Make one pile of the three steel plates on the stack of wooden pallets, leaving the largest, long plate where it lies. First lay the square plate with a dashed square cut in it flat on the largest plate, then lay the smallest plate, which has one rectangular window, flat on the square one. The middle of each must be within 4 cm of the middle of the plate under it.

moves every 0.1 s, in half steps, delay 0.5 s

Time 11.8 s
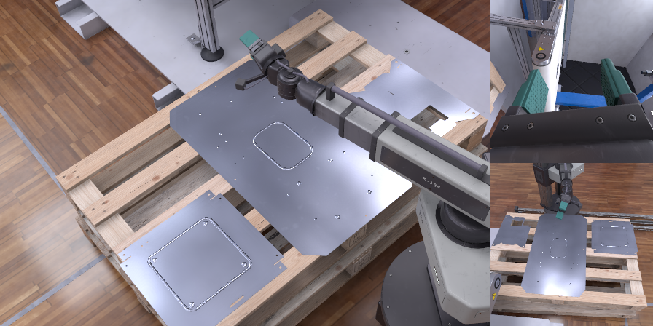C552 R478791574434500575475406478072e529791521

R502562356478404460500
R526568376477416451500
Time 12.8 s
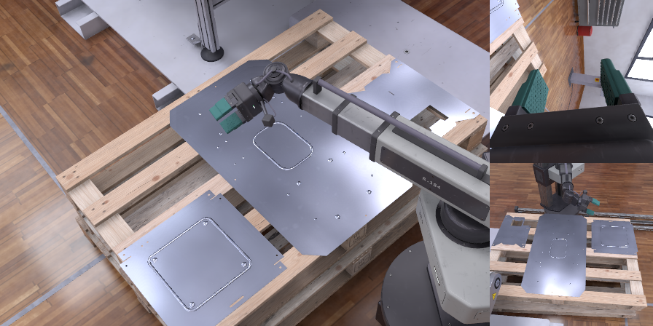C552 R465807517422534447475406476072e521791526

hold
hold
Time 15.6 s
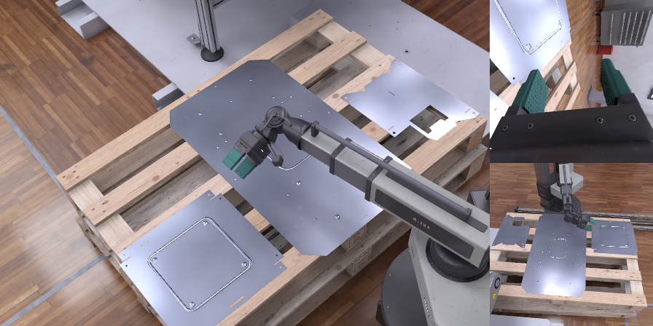C552 R467854515429540442469408474072e520833527

R500560500e500552500
R500558500e500552500
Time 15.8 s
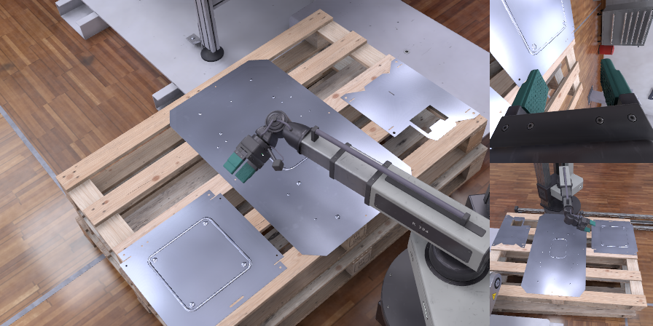C552 R467860515429540442469408474072e520841527

R500556500e500552500
R500556500e500550500
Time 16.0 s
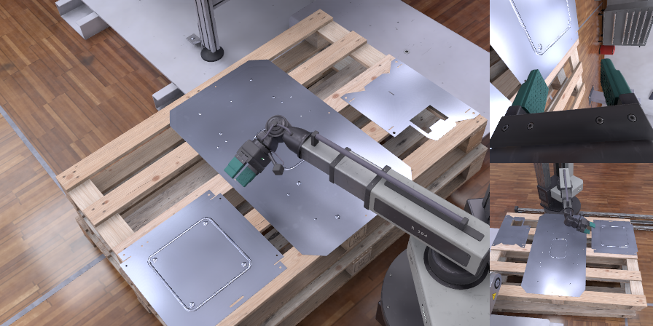C552 R467864515429540442469408474072e520843527

R500554500e500552500
R500548500e501552501
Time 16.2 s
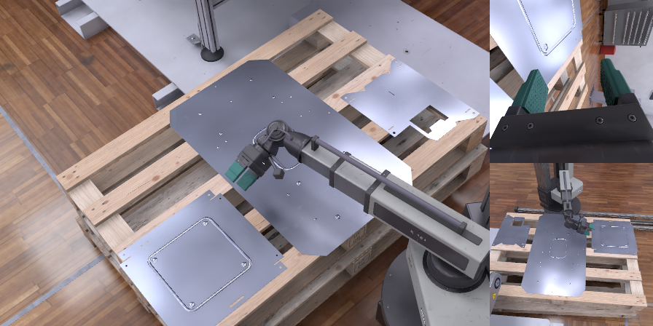C552 R467869515429540442469408474072e520848527

R500540500e501544501
R500528500e501532501
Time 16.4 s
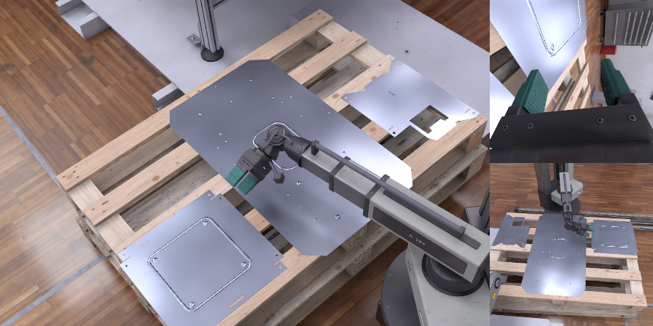C552 R467875515429540442469408474072e520856527

R500516500e500516500
hold
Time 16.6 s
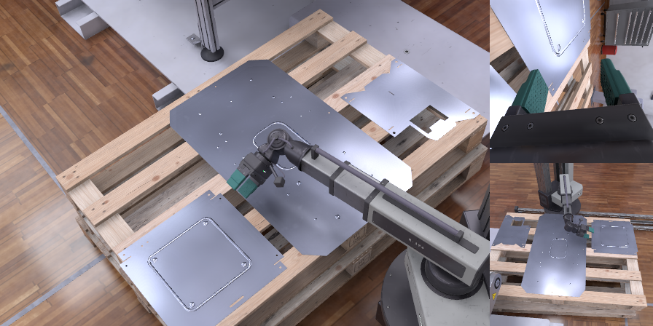C552 R467880515429540442469408475072e520861527

hold
hold
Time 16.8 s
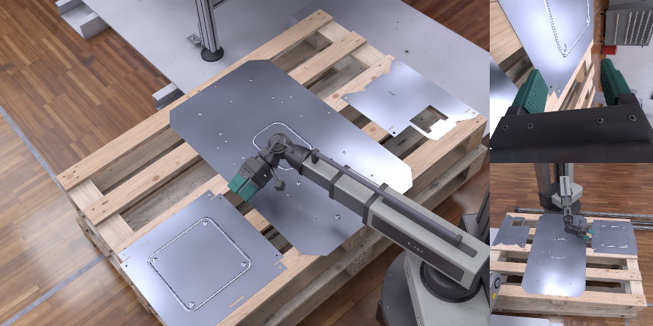C552 R467883515429539441470408475072e521863527

R490514496505502491500
R481530491511502486500
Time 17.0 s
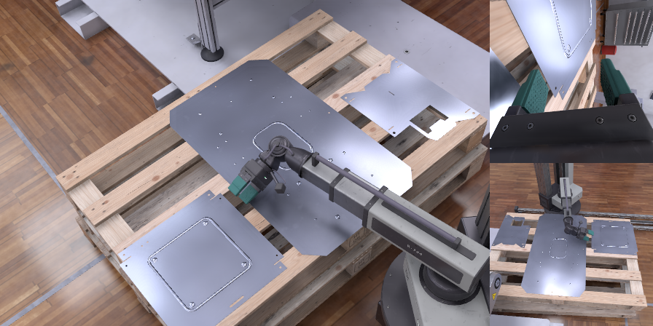C552 R467886515429538441471408476072e521867527

R476536485515502481500
R477534484514500483500
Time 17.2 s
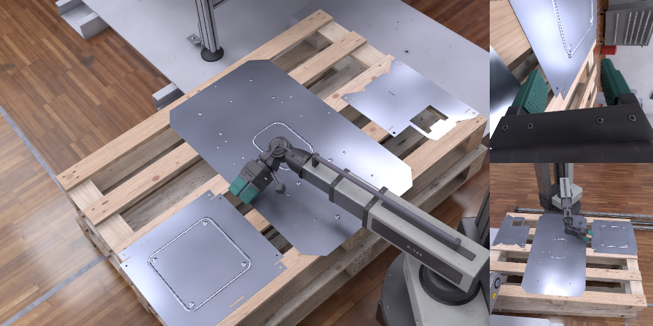C552 R467886515429538441471408475072e521868527

R477532481514500483500
R474530481514500483500
R471530475514500483500
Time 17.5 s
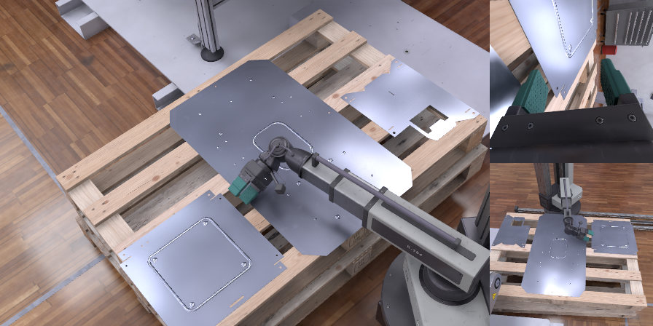C552 R466888514429541442468409474072e519867526

R468526475511500486473
R478506482503500497500
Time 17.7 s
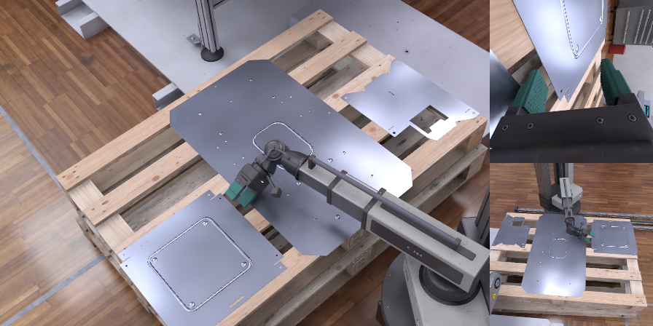C552 R464890513431547444464412471072e517868525

R491482495492500512460
R506460503482500522460
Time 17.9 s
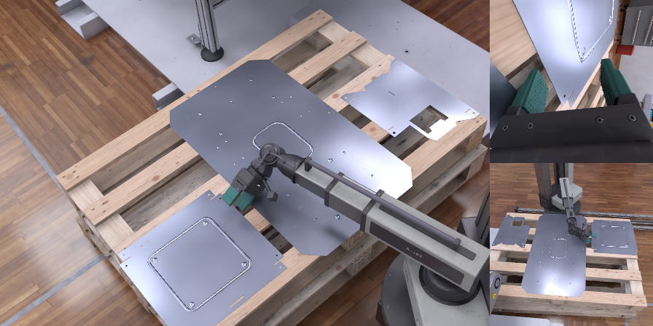C552 R462894511435554447458416466072e512868521

R509452505479500525466
R507464504485500519500
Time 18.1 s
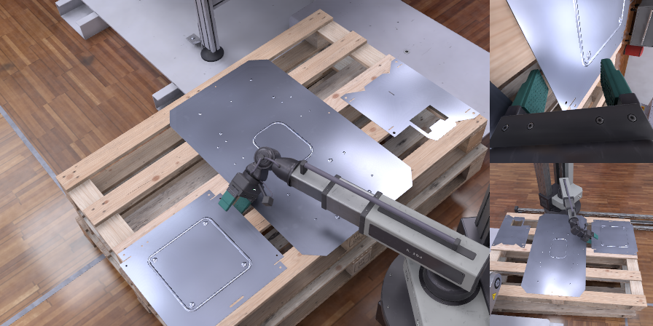C552 R459897509438560449454420463072e509868518

hold
hold
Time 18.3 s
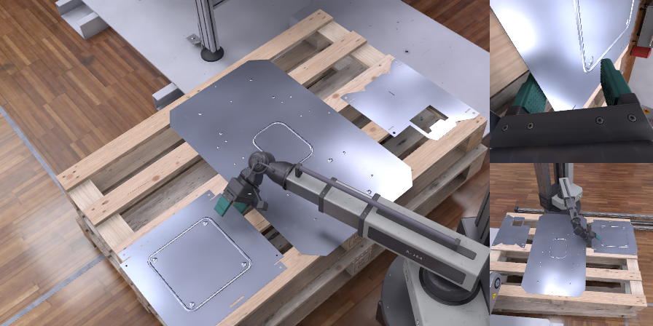C552 R457897507438560450453420462069e508868518

R500500500499500499469
hold
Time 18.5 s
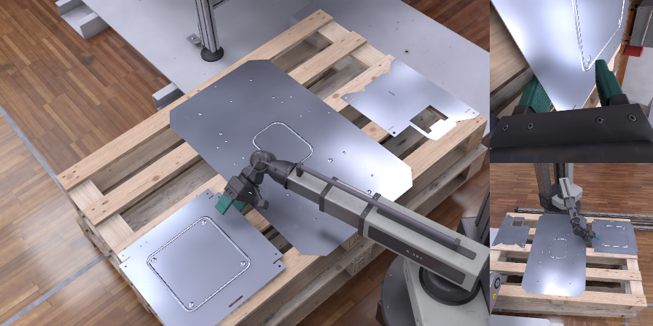C552 R457893508434552446459415467051e511868520

hold
hold
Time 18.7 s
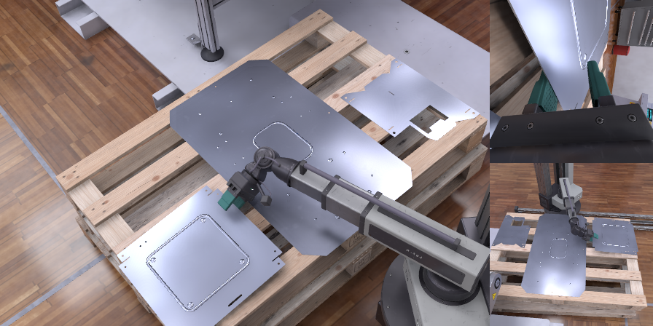C552 R458890508431546444464411471033e512868521

hold
hold
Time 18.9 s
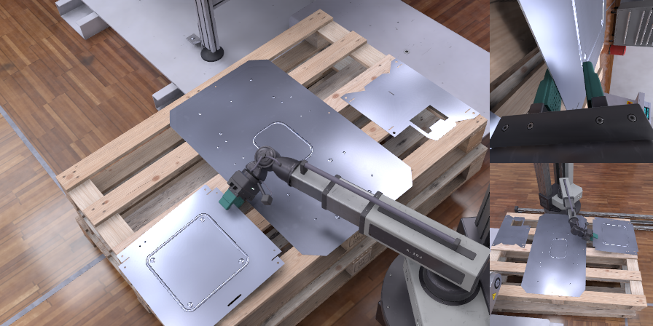C552 R458890508431546444465411471027e512868521

hold
hold
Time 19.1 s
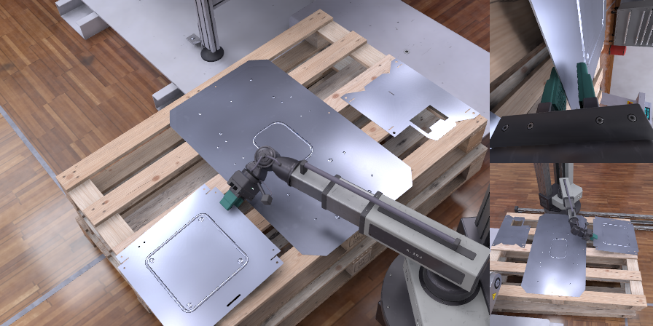C552 R458890508431546444465411471010e512868521

hold
R510508515
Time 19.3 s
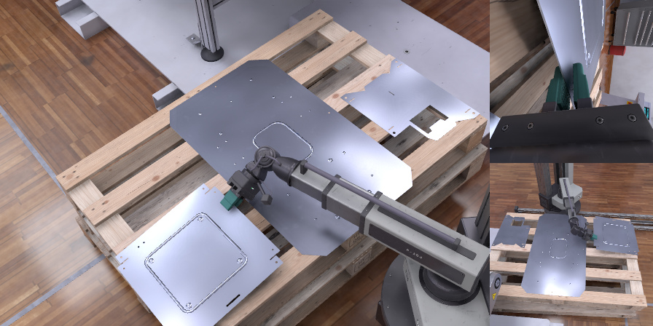C552 R458889508431545443466411472009e512867521

R522508532
R538508558
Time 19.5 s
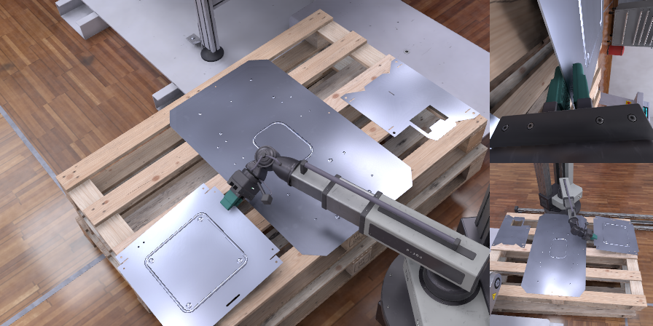C552 R458889508430544443466410472009e512868521

R549508576
R561508593
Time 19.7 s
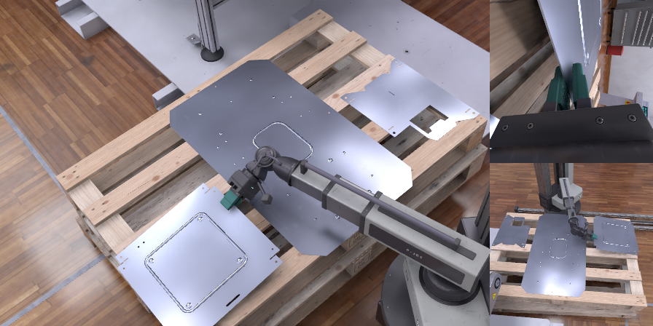C552 R458889508430544443466410472008e512868521

R566508601503504494500
R568508606
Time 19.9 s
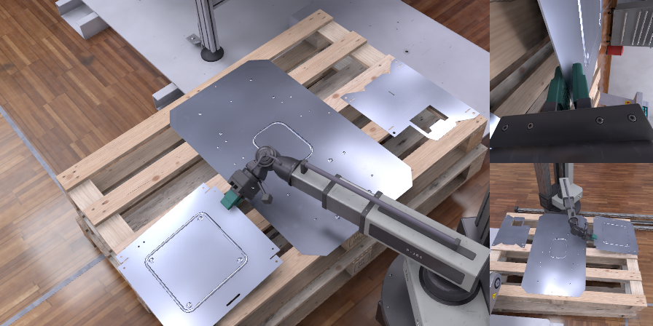C552 R458889509430544443466410472008e512868521

R567508607
R568506608
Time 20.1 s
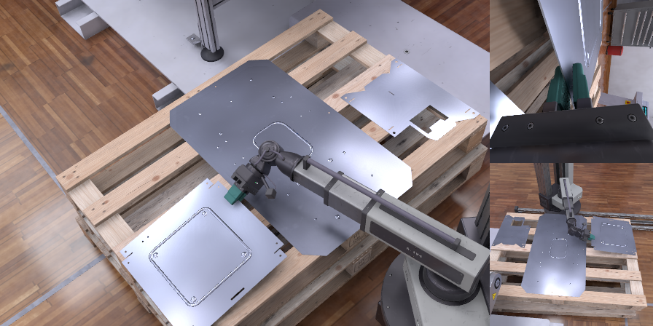C552 R462889514431543442467410472009e514868525

R568506608
R568508606
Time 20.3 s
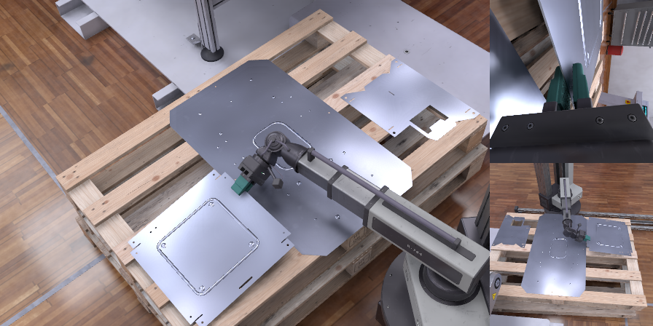C552 R469889526431543442467410472008e521868536

R566510604
R568510606
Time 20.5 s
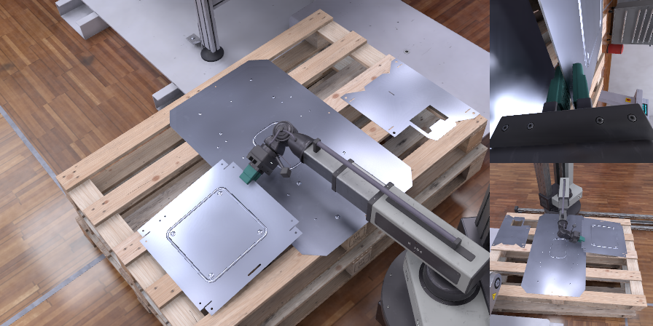C552 R475889535431543442467410472008e525868545

R568508606
R568508606
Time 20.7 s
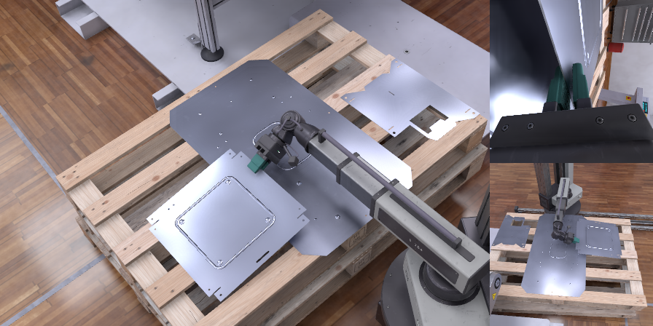C552 R481888546431543442467410472008e530867554

R568508606
R566508604
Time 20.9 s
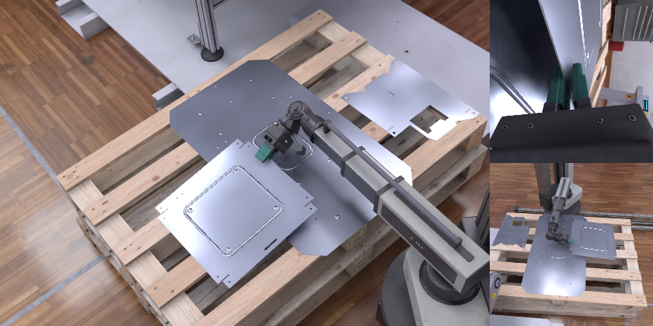C552 R487888555431544442467410472008e535867562

R566508604
R566508604
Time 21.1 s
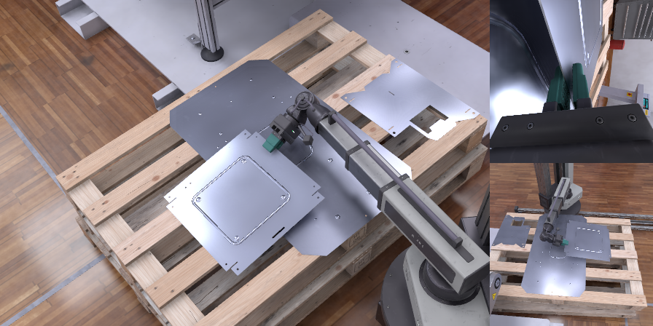C552 R493888565431544442467410472008e540867571

R566508604
R562508600
